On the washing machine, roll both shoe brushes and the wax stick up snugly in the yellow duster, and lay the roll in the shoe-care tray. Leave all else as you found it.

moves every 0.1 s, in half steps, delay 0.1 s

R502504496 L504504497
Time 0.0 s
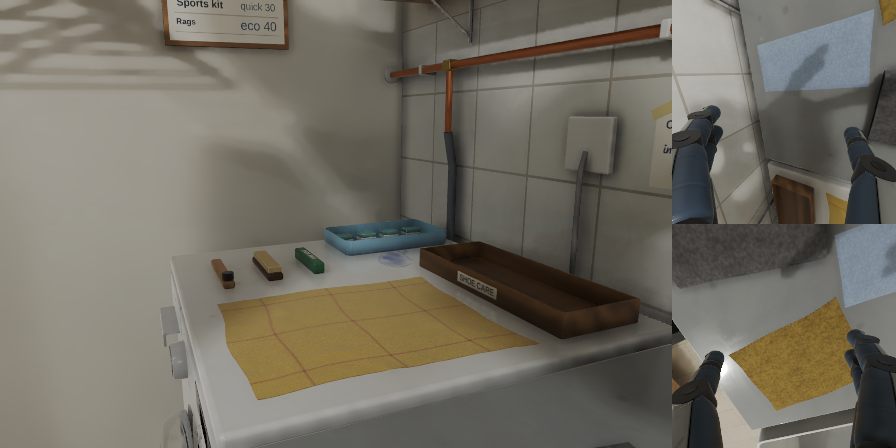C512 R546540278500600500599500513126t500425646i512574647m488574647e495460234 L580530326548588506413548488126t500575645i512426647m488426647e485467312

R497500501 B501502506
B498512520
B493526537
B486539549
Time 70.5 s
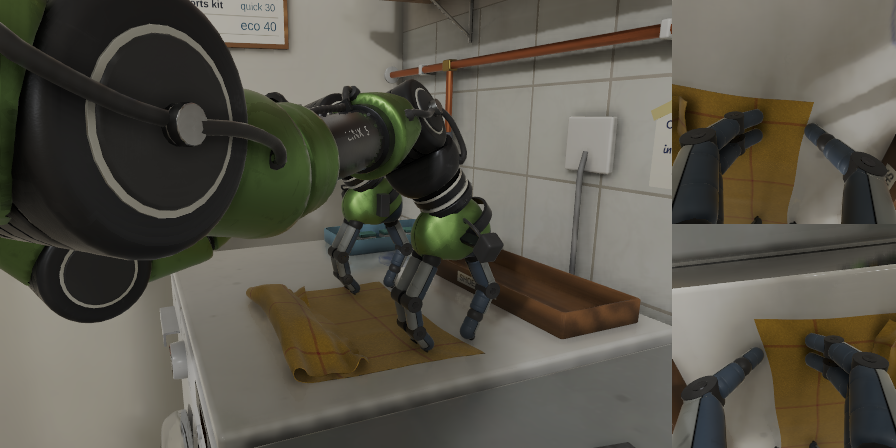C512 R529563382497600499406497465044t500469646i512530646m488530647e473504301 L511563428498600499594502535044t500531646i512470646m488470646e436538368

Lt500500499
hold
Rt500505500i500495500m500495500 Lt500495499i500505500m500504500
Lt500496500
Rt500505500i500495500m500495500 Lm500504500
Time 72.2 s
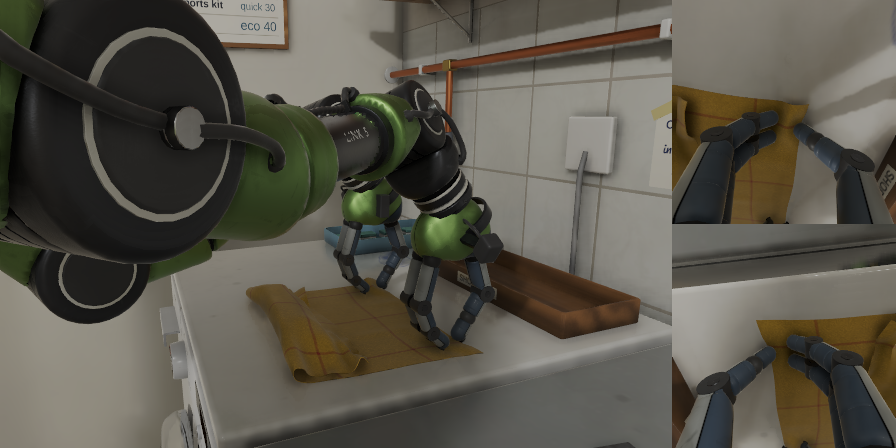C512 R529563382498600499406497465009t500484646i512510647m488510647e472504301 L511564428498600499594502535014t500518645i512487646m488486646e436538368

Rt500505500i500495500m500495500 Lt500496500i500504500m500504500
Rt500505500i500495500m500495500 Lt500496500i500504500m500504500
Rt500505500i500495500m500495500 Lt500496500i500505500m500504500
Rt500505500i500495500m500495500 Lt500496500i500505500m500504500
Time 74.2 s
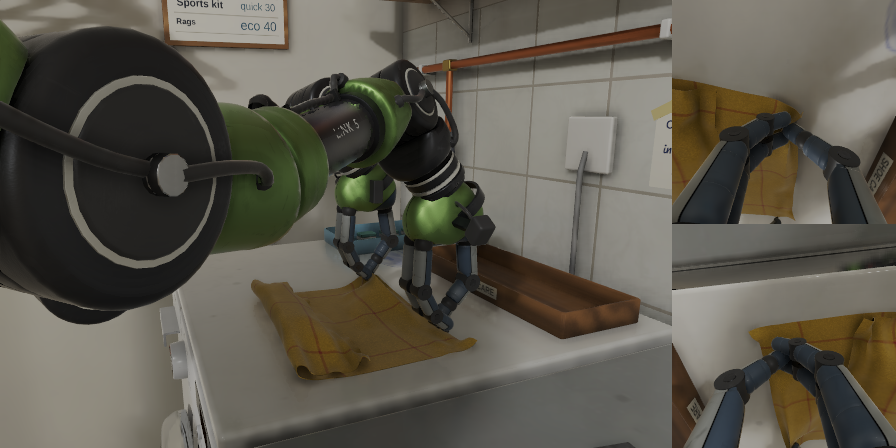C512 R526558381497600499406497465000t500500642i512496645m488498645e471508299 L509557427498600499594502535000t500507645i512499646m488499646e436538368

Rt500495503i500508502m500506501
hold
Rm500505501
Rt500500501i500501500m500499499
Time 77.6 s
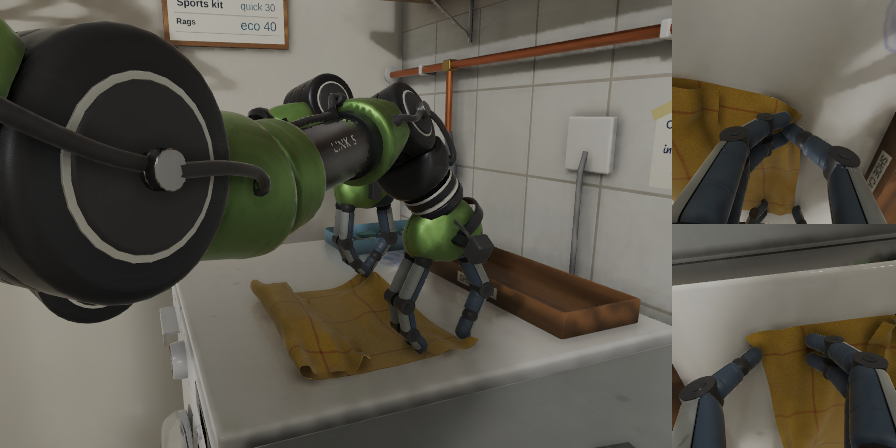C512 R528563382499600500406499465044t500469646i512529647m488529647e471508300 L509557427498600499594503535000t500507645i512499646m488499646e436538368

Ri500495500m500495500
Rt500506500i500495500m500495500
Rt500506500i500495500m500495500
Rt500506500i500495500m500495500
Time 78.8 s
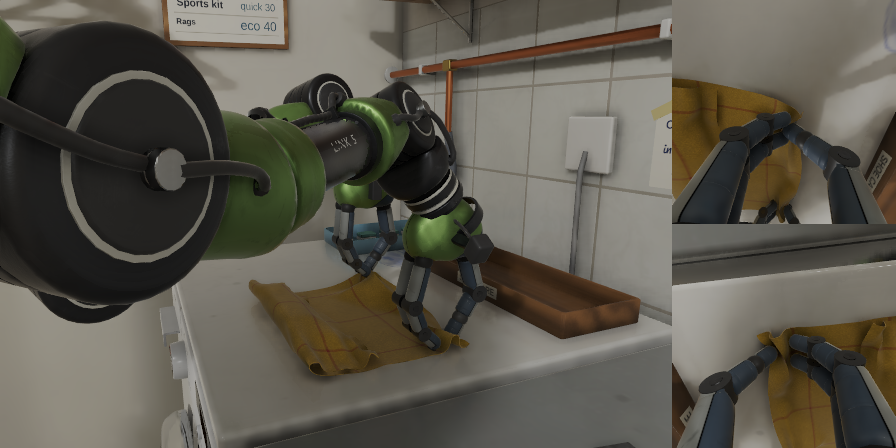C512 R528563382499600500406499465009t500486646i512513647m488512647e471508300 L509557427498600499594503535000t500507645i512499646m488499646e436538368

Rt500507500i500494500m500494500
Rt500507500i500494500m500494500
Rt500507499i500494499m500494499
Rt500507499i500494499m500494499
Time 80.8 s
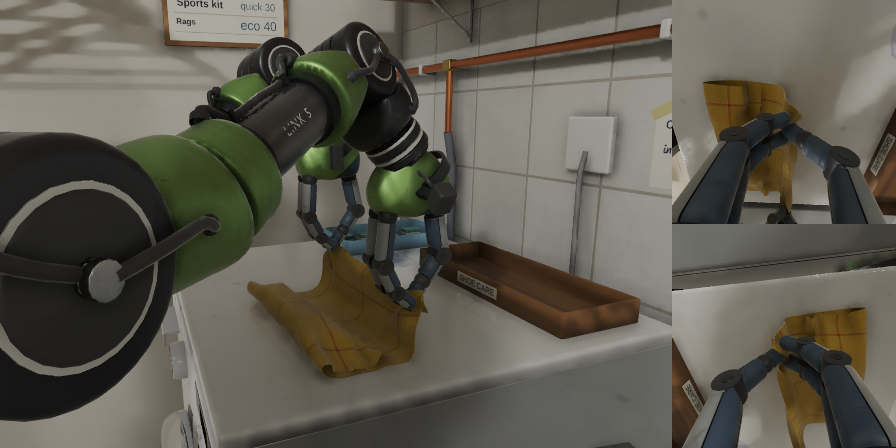C512 R515549377500600500406500465000t500494646i512504647m488505647e463519295 L493545421501600500594499535000t500507645i512499646m488499646e429543366

R412492466 L415494465
R411508463 L414510467
R413522464 L416526467
R417528466 L419536469
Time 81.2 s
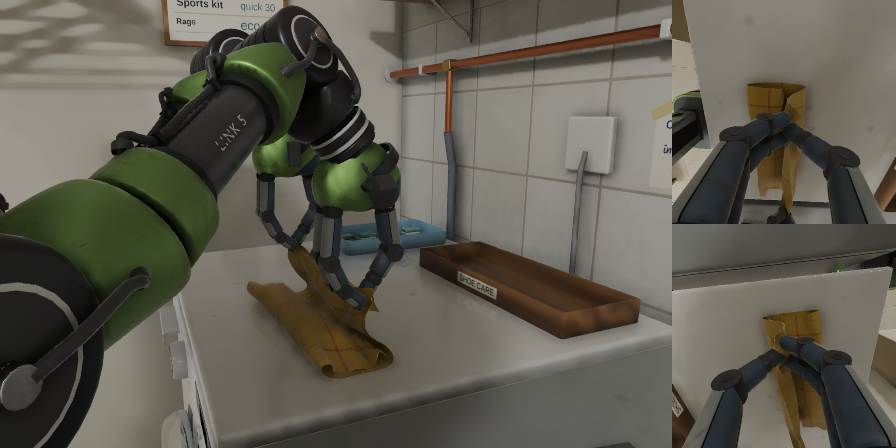C512 R501549372500600500406500465000t500494646i512504647m488505647e456527291 L480546416501600500594499535000t500507645i512499646m488499646e421548361

R424528469 L428538469
R434522472 L435534473
R443518476 L444528477
R450514480 L453522482
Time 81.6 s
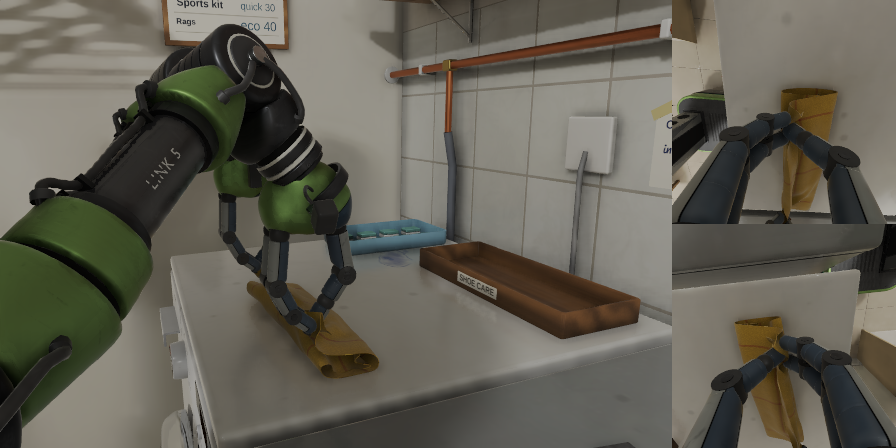C512 R489553367500600500406500465000t500494646i512504647m488505647e450534286 L469551412501600500594499535000t500507645i512499646m488499646e412553354

R465508485 L469514487
hold
R494500495
hold
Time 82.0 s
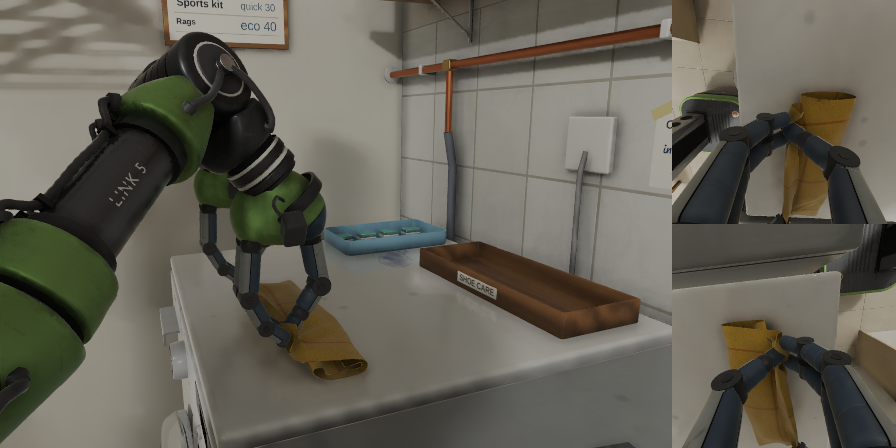C512 R485554366500600500406500465000t500494646i512504647m488505647e448536285 L465553410500600500594500535000t500507645i512499646m488499646e409554352

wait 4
Rt500529481i500478487m500476486 Lt500473483i500522487m500520488
Rt500516490i500490494m500489493 Lt500486491i500509494m500508494
Rt500492498i500512499m500511499 Lt500508499i500486500m500485500
Rt500482500i500521500m500521500 Lt500521501i500475501m500474501
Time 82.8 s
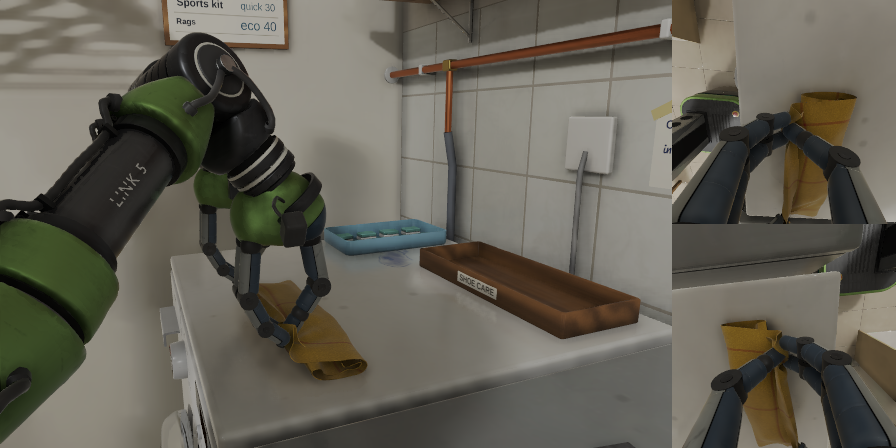C512 R485554366499600500406499465000t500493645i512504646m488506647e448536285 L465553410500600500594500535000t500507644i512498646m488498645e409554352

Rt500473501i500526501m500526501 Lt500525502i500475501m500475501
Rt500480501m500518500 Li500480500m500480500
Rt500490500m500509500 Lt500508500i500490500m500490500
Rt500498500i500503500 Lt500502500m500496500
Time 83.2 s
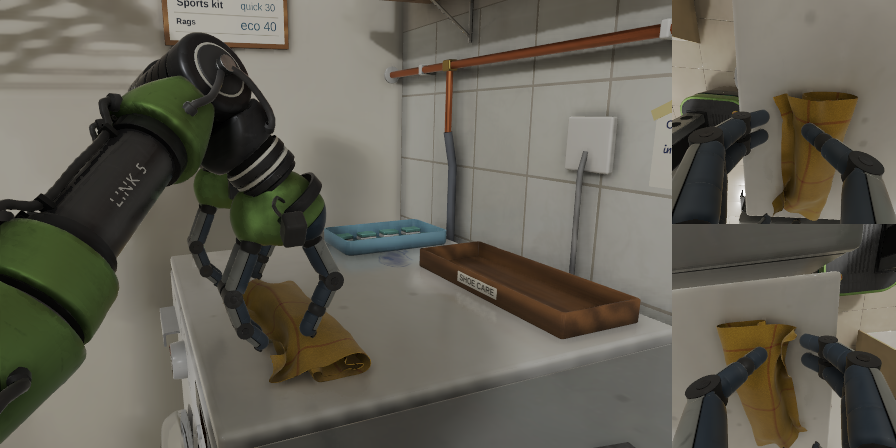C512 R485554366499600500406499465043t500469646i512529647m488529647e448536285 L465553410500600500594500535042t500531645i512472647m488472646e409554352

Rm500501500
hold
hold
R499496497
R495494496 L494494495
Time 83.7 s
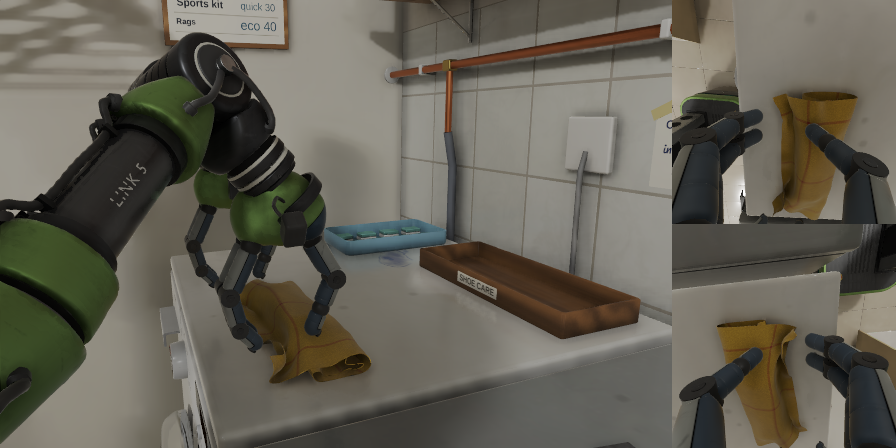C512 R485554366499600500406499465045t500468646i512531647m488531647e448536285 L465553410500600500594500535045t500532645i512470647m488470646e409554352

R479488488 L476488490
R467480481 L465476485
R476458477 L484458483
R494444471 L518446478
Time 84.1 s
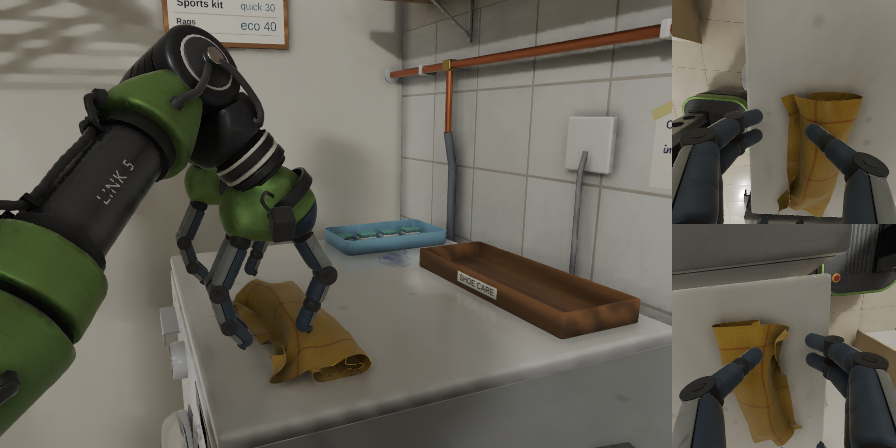C512 R482551364500600500406500465045t500468646i512531647m488531647e446537284 L461551409500600500594500535045t500532645i512469647m488470646e408554351

R522450446 L562458464
R539472421 L593480447
R545492400 L607498437
R543500399 L604504433
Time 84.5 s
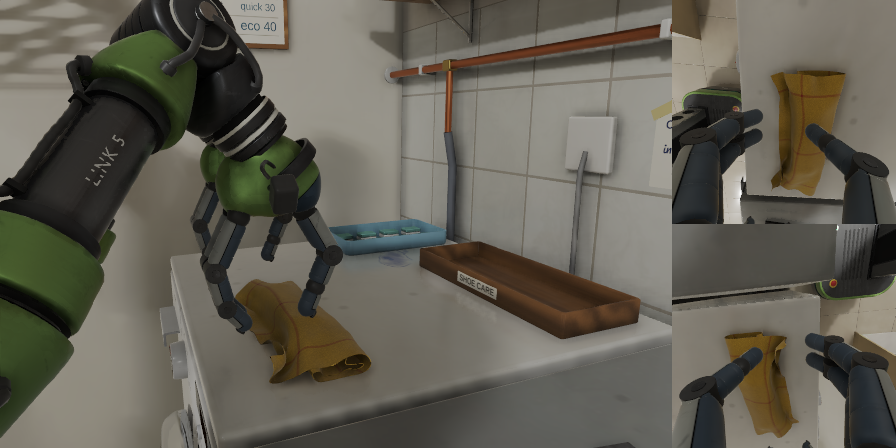C512 R486546354500600500406500465045t500468646i512531647m488531647e449539280 L474546402500600500594500535045t500532645i512469647m488470646e416552353

R534502412 L589504441
R526502433 L569504456
R516500459 L543502472
hold
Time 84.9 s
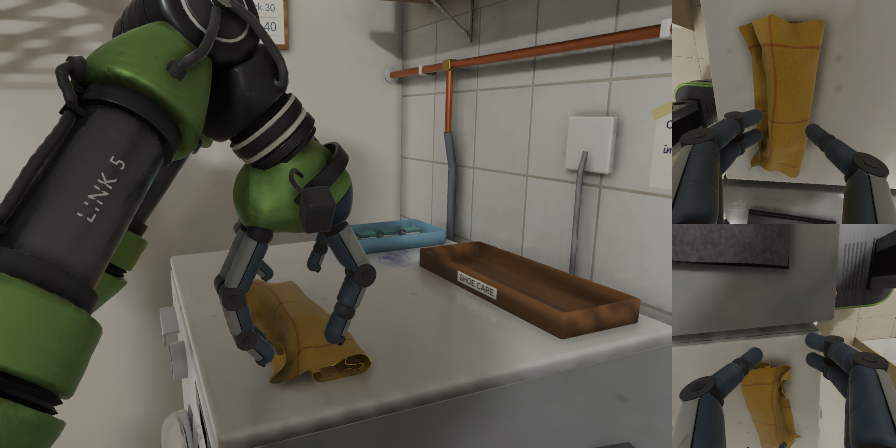C512 R491546342499600500406500465045t500468646i512531647m488531647e450544273 L486547395500600500594500535045t500532645i512469647m488470646e421551351

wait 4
R499500497
R501500498
hold
hold
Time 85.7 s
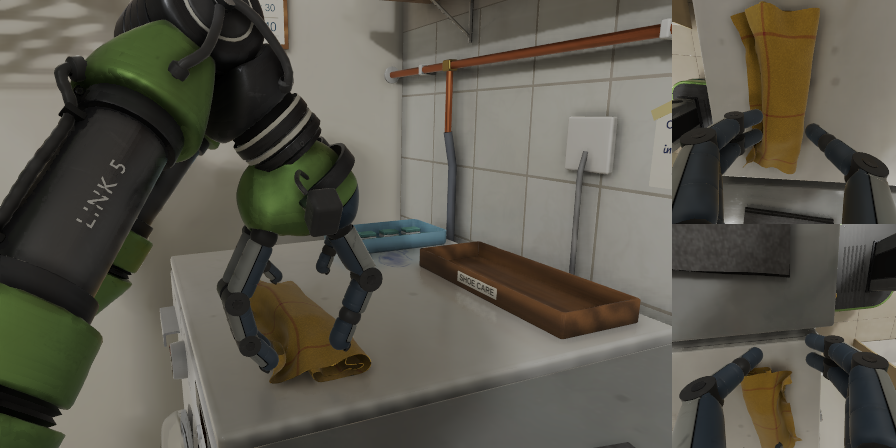C512 R492546341499600500406499465045t500468646i512531647m488531647e450544272 L487547394500600500594500535045t500532645i512469647m488470646e421551350

hold
L497506496500498500500t500505500i500495500m500495500
L497514496500496500500t500513500i500486500m500486500
L497524496500494500500t500516500i500483500m500483500
L496530498t500512500
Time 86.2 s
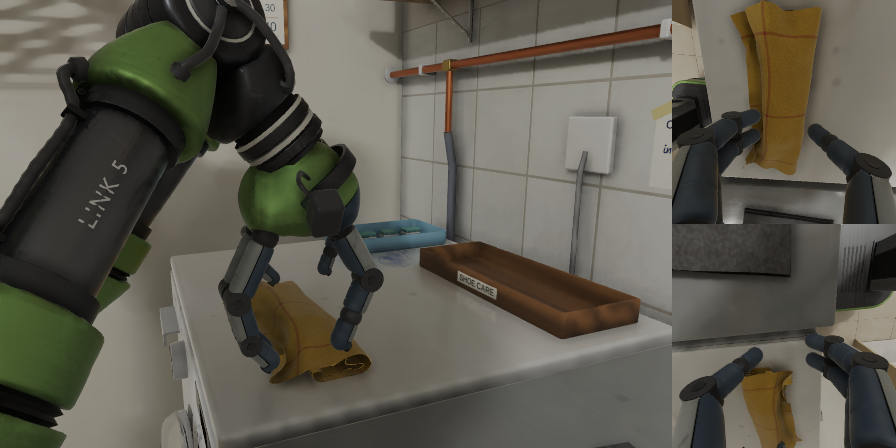C512 R492546341499600500406499465045t500468646i512531647m488531647e450544272 L487548394500600500593500536061t500540646i512461647m488462646e420552349

L498538499
L499544497
L499548497
L499546497
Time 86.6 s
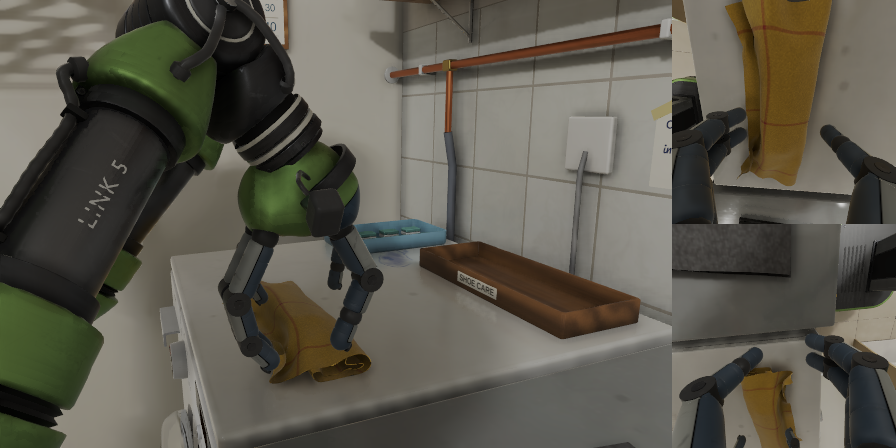C512 R492546341499600500406499465045t500468646i512531647m488531647e450544272 L487555394500600500593500538079t500549646i512452647m488452646e416553347

L499544497
L499536497
L499524497
hold
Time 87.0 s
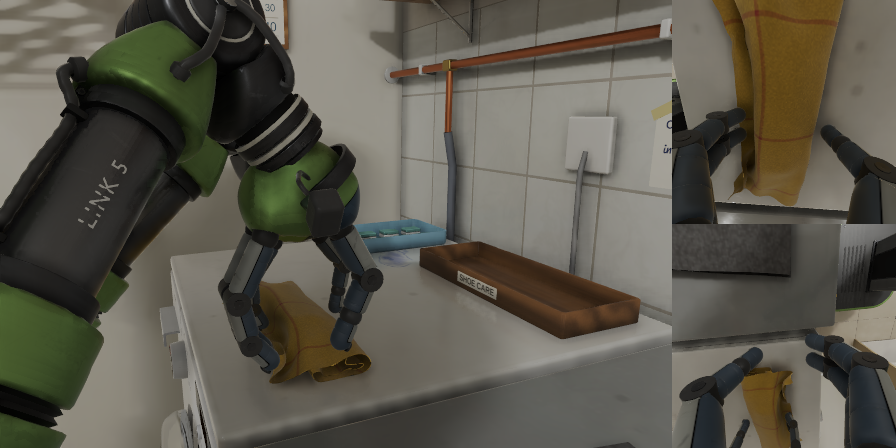C512 R492546341499600500406499465045t500468646i512531647m488531647e450544272 L487562394500600500593500538079t500549646i512452647m488452646e413555344

hold
hold
hold
Lt500495500i500504500m500506500
hold
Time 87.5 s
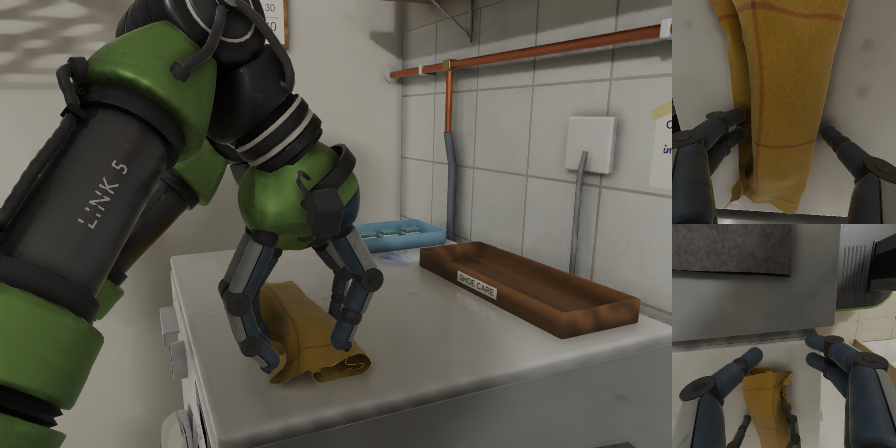C512 R492546341499600500406499465045t500468646i512531647m488531647e450544272 L487563394500600500593500538079t500549646i512452647m488452646e413555344

Lt500495500i500504500m500506500
Lt500495500i500505500m500505501
Lt500495500i500505500m500505501
Lt500495500i500505500m500505500
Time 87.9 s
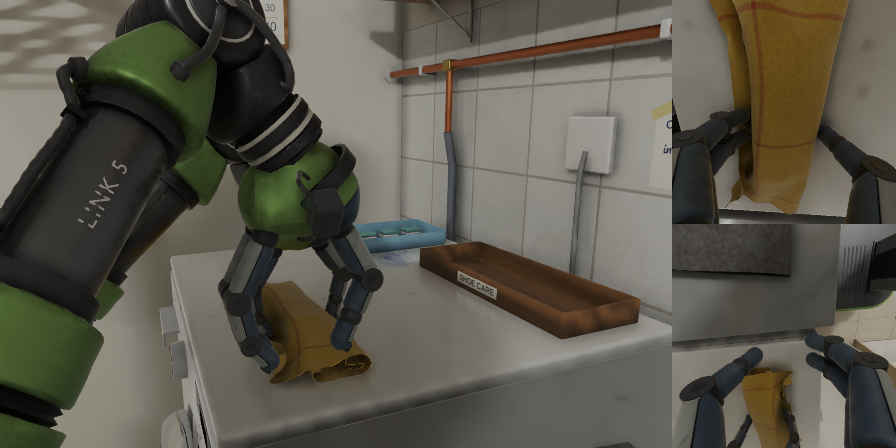C512 R492546341499600500406499465045t500468646i512531647m488531647e450544272 L487563394500600500593500538066t500542646i512457647m488460647e413555344

Lt500495500i500505500m500505500
Lt500495500i500505500m500505500
Lt500495500i500505500m500505500
Lt500495500i500505500m500505500
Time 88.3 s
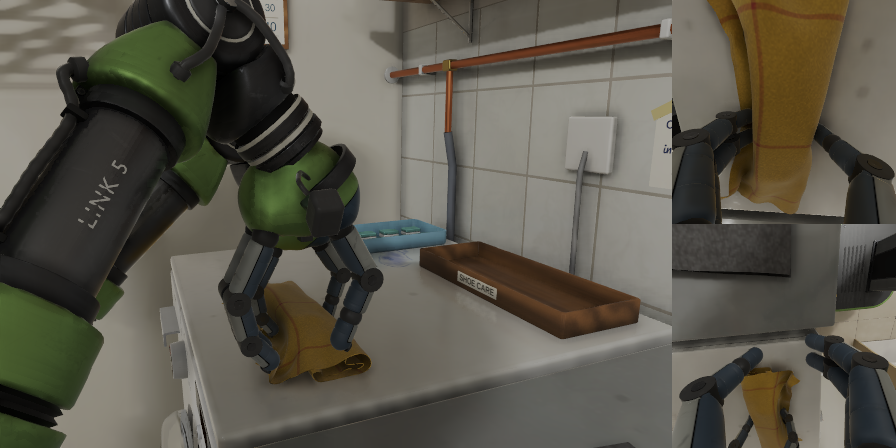C512 R492546341499600500406499465045t500468646i512531647m488531647e450544272 L487563394500600500593500538055t500536646i512463647m488465647e413555344

Lt500495500i500505500m500505500
Lt500495500i500505500m500505500
Lt500495500i500505500m500506500
Lt500494500i500506500m500506500
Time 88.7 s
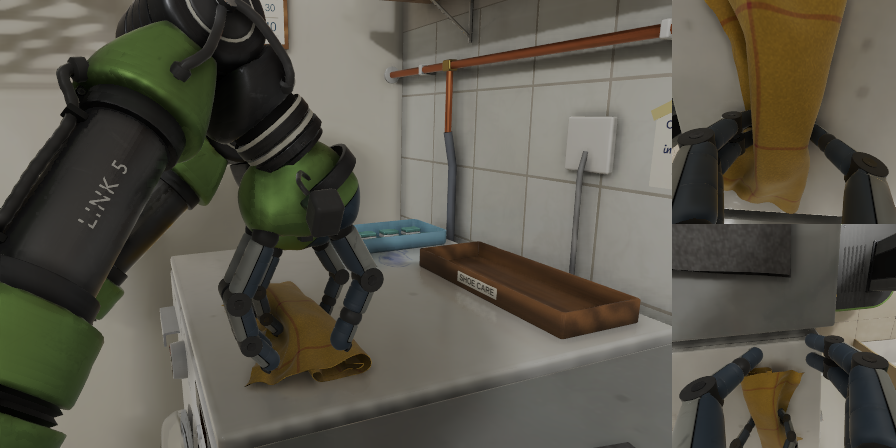C512 R492546341499600500406499465045t500468646i512531647m488531647e450544272 L487563394500600500593500538044t500531646i512469647m488470647e413555344

Li500506500
Lt500499499i500506499m500507499
Lt500499499i500507499
Lm500507499
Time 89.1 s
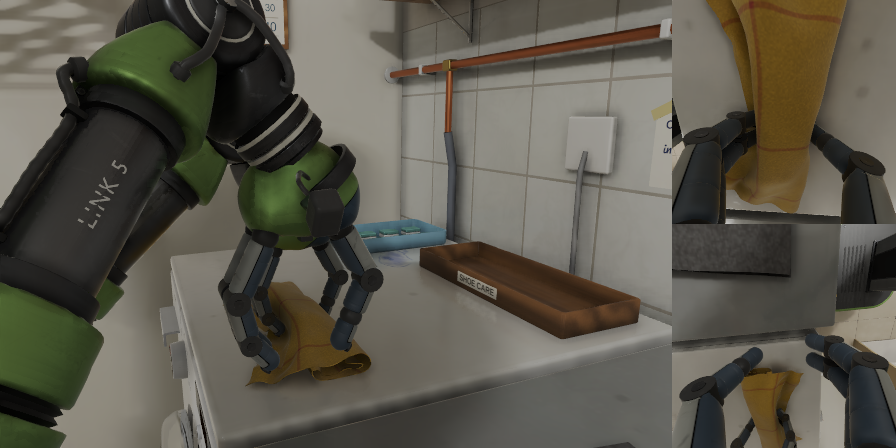C512 R492546341499600500406499465045t500468646i512531647m488531647e450544272 L487563394500600500593500538041t500531646i512472647m488473647e413555344

Lt500499500i500506500
Li500506500m500506500
Lt500499500i500506500m500506500
Li500507499m500507499
Lt500498499i500508499m500508499
